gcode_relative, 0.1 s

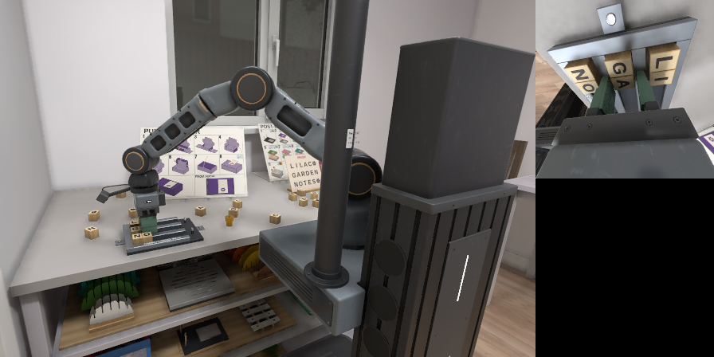R 352 448 776, -1 -2 -100, 100 1 -1, 35. Base. Camera -454 525 1119, 85 -47 -26, -48 -88 3

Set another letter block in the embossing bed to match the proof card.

G91 G1 X0.0 Y-1.0 Z9.9
